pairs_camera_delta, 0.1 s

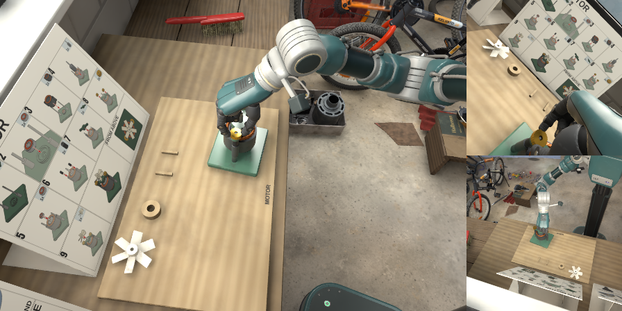R 6 -51 741, -3 57 82, -100 6 -7, 10, tips 15 30 124, 16 64 126, 6 45 69, -10 41 62, -22 41 57. Camera 721, 3 -56 -83

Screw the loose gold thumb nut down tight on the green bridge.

position x=+1 y=+0 z=-1 grip=+7 thumb thumb_x=+0 thumb_y=-5 thumb_z=+0 index index_x=-1 index_y=+5 index_z=+0 middle middle_x=+0 middle_y=+0 middle_z=+0 ring ring_x=+0 ring_y=+0 ring_z=+0 little little_x=+0 little_y=+0 little_z=+0
